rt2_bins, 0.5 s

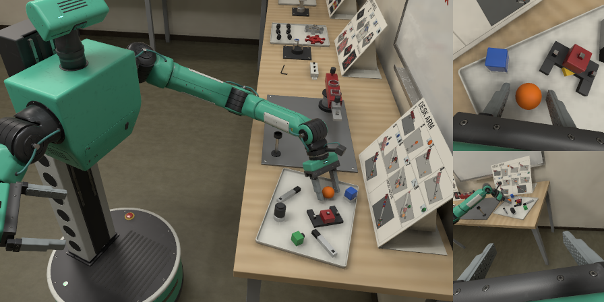R 404 -416 348, 62 65 -44, 67 -73 -12, 110. L 799 243 24, 47 -28 -84, -50 -86 0, 60. Base. Camera 930 -722 938, -36 69 -63, 88 47 1

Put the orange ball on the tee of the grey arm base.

0 128 128 128 128 128 128 0 128 128 128 128 128 128 213 128 128 128
